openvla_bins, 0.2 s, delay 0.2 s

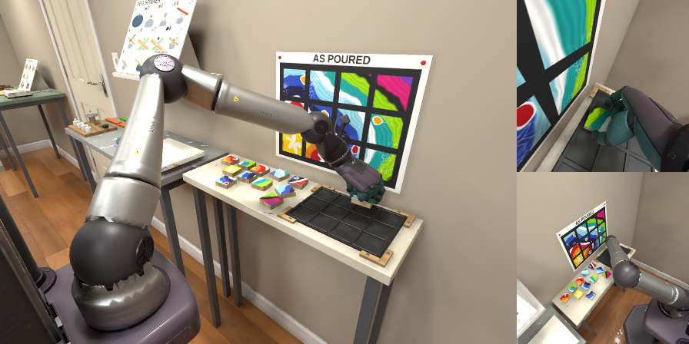R 280 64 726, 23 72 66, 79 26 -56, 29, tips 14 17 124, 15 76 126, 6 44 64, -10 42 57, -22 41 51. Base. Camera 437, -2 -89 -45

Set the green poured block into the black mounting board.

128 129 128 128 128 128 37 128 128 128 128 128 128 128 128 128 128 128 128 128 128 128 128 128 128
